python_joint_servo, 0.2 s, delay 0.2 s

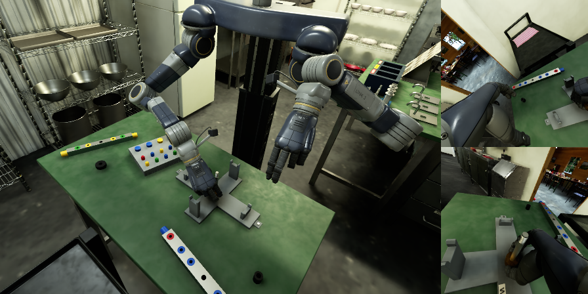R joints 33 48 -92 92 63 -50 11, 399 64 878, -28 24 -93, 63 77 0, 25, tips 16 25 124, 24 65 126, 7 65 125, -10 43 56, -22 41 51. L joints 68 78 -60 125 67 -97 45, 420 247 1121, 0 -1 -100, -100 1 0, 87, tips 15 5 124, 23 -95 126, 6 -99 125, -10 -40 66, -21 -39 60. Torso joints 629. Base. Camera 881 301 1527, -69 -33 -64, -48 88 6
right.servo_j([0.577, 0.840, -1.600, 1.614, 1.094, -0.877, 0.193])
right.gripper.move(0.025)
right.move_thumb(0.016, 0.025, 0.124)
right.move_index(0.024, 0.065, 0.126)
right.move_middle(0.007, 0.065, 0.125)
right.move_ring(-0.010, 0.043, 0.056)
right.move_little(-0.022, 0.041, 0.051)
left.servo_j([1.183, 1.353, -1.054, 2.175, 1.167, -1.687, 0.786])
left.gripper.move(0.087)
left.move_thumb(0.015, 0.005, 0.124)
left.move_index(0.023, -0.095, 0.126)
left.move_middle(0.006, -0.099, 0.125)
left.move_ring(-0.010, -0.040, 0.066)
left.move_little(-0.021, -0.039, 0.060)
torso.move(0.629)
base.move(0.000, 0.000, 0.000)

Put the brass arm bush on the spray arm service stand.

right.servo_j([0.570, 0.880, -1.590, 1.645, 1.111, -0.897, 0.232])
right.gripper.move(0.041)
right.move_thumb(0.015, 0.015, 0.124)
right.move_index(0.024, 0.076, 0.126)
right.move_middle(0.007, 0.075, 0.125)
right.move_ring(-0.010, 0.042, 0.058)
right.move_little(-0.022, 0.040, 0.053)
left.servo_j([1.117, 1.256, -1.138, 2.024, 1.083, -1.538, 0.675])
left.gripper.move(0.061)
left.move_thumb(0.015, -0.008, 0.124)
left.move_index(0.024, -0.083, 0.125)
left.move_middle(0.006, -0.087, 0.125)
left.move_ring(-0.011, -0.040, 0.067)
